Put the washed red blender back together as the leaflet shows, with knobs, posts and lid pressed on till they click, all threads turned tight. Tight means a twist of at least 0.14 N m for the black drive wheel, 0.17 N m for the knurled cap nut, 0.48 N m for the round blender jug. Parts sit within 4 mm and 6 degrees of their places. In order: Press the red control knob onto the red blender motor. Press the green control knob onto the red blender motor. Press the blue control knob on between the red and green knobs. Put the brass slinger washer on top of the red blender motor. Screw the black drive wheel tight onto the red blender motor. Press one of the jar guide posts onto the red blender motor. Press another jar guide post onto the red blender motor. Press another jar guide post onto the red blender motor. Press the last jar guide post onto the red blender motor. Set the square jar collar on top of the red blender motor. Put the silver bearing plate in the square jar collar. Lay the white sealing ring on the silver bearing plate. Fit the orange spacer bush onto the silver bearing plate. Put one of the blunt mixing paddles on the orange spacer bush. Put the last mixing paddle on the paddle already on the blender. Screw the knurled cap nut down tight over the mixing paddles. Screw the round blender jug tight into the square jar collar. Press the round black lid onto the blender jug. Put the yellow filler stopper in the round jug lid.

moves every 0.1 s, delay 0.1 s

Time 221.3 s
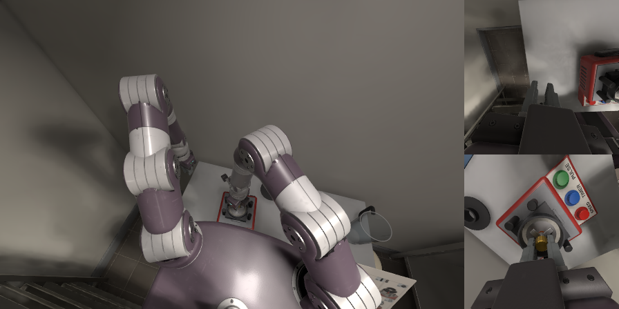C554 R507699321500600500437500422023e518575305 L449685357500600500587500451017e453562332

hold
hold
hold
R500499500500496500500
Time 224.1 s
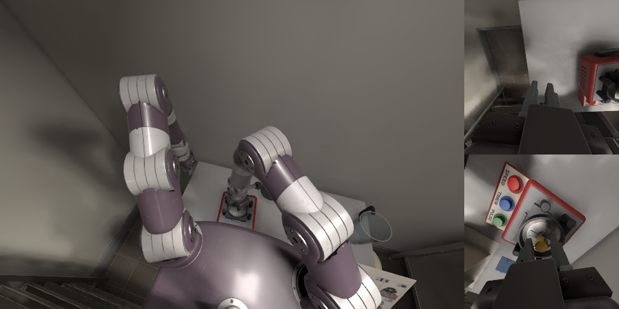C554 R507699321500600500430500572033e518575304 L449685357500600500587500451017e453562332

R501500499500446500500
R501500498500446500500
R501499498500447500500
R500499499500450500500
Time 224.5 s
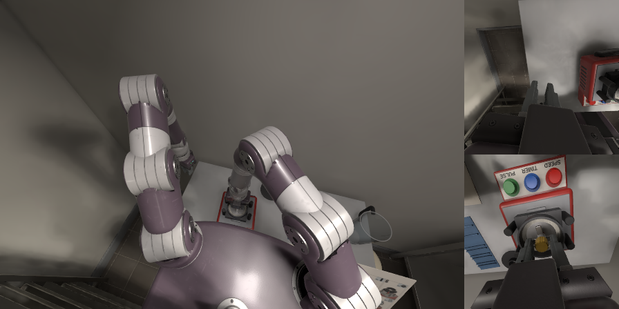C554 R507699321500600500400500499033e518575304 L449685357500600500587500451017e453562332

R500499499500469500500
R501499499500489500466
hold
hold
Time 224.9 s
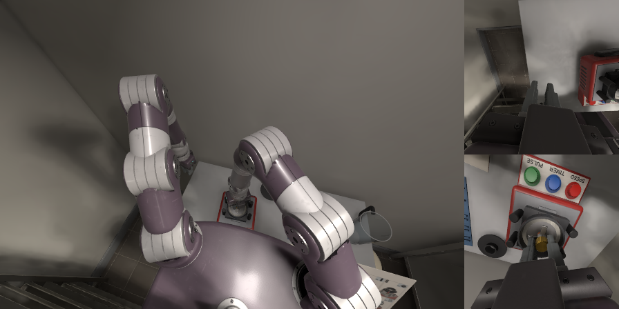C554 R507699321500600499404500471023e518575304 L449685357500600500587500451017e453562332

hold
R500499499500504500500
R500499499500523500500
R500499499501543500500
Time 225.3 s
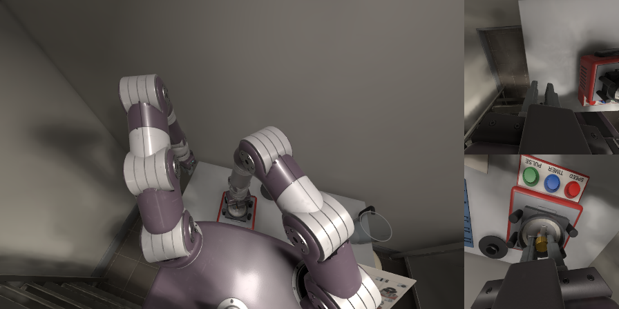C554 R507699321500600499401500486023e518576304 L449685357500600500587500451017e453562332

R500499499501552500500e498499503 Le500500499
R501499499500553500500
R501499499500554501500
R500499498500554500500
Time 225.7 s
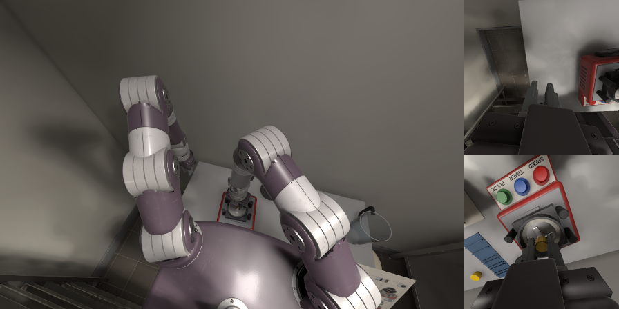C554 R507700321500600500421500561023e517576305 L449685357500600499587500451017e453563332

R500499498500553500500
R500499499500553500500
R500499499500554500500
R500499499500554500500
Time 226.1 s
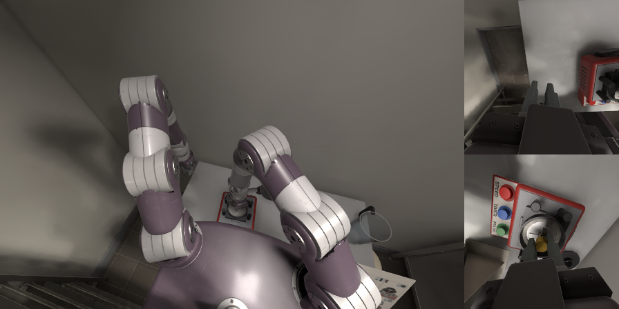C554 R507700321501600500489500599023e517576305 L449685357500600500587500451017e453563332

R500499499500553500500
R500499499500553500500
R500500498501554500500
R500500498501554501500
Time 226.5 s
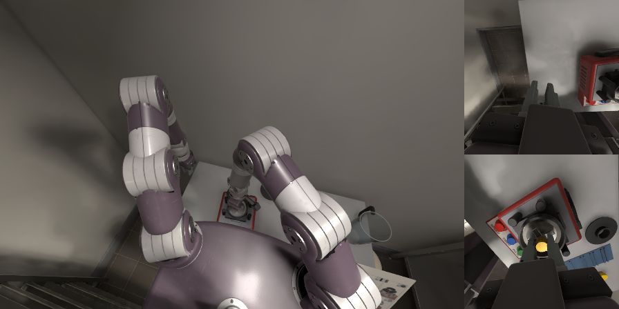C554 R507700321501600500565499576023e517576304 L449685357500600499587500451017e453563332

R500499498500554501500
R500499499500553500500
R500499499500553500500
R500499499500554501500
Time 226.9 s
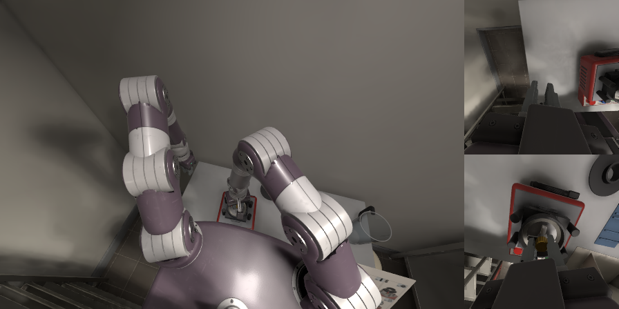C554 R507700321501600500600499506023e517576304 L449685357500600499587500451017e453563332

R501499498500554501500
R500499499500553501500
R500499499500553500500
R500499499501554500500
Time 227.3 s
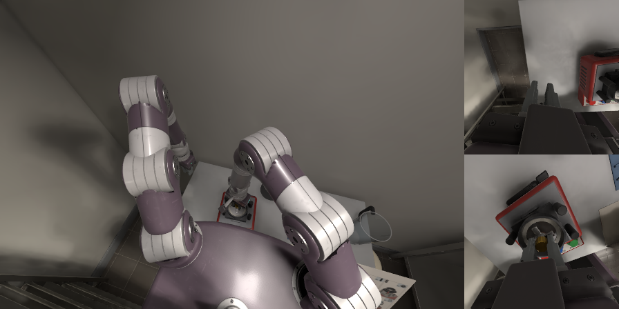C554 R507700321501600499573499432023e518576305 L449685357500600500587500451017e453563332

R500499499501554500500
R500499499500553500500
R500499499500553500500
R500499498501554500500
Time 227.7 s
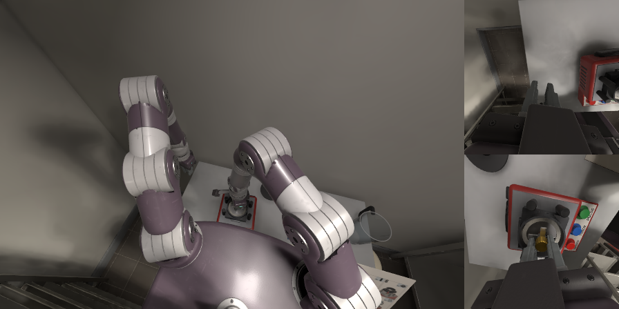C554 R507700321501600499501499400023e518576304 L449685357500600500587500451017e453563332

R500500498501554500500
R500500499500550501500
R501499499500531501500
R500499499
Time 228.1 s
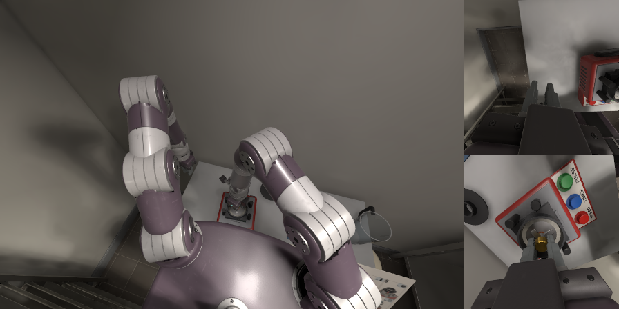C554 R507700321500600499438499422023e518576304 L449685357500600500587500451017e453563332

hold
R500499499500500500500
hold
hold
R500499498500499500510
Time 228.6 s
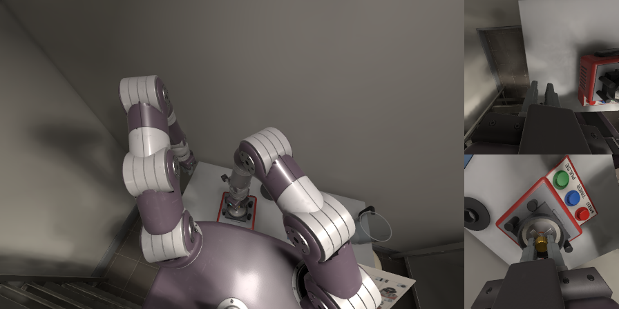C554 R507700321500600499437499423023e518576304 L449685357500600500587500451017e453563332

hold
hold
hold
R501500499500497500500
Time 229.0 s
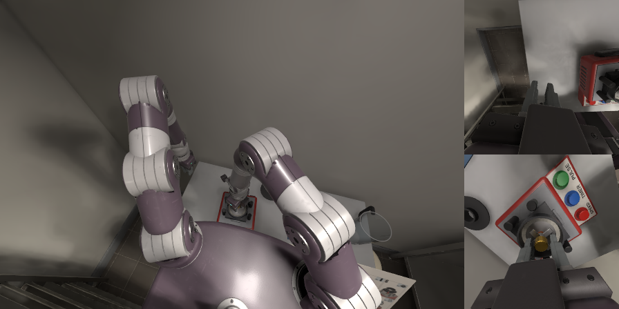C554 R507700321500600499437499422033e518576304 L449685357500600500587500451017e453563332

R501500499501479500500e498499503 Le500500499
R501499499501459500500
R501499499500450500500
R501499499500449500500
